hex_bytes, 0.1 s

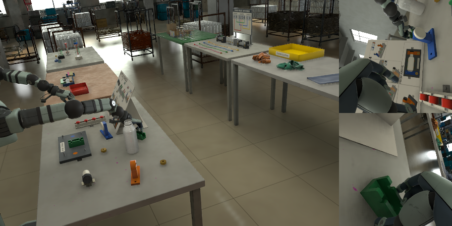R -256 771 1512, 20 97 -15, 60 0 80, 31, tips 13 9 104, 13 69 105, 5 36 62, -9 34 56. L -673 621 1719, 39 88 27, -89 28 37, 30, tips 13 -10 105, 13 -68 105, 5 -36 62, -8 -34 55. Base. Camera 794, -4 40 92, 100 10 0

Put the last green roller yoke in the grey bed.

8037F77FF800800800AAD7FE8438008007D78008008008008008008008008008008008008009FA800800800800800800800800800800800800800800800
